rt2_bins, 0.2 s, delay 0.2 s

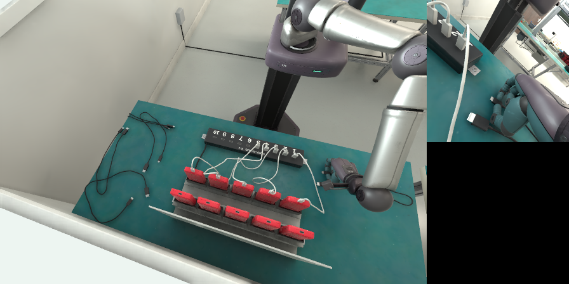R 451 229 -4, -7 -3 -100, -98 -17 8, 1, tips 17 34 106, 18 57 108, 7 43 65, -10 40 58, -21 40 53. Base. Camera 793 -87 754, -42 -18 -89, -29 96 -6

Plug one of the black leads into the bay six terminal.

0 128 128 136 128 128 128 255 128 128 128 128 128 128 128 129 127 127 129 127 128 129 128 128 128 128
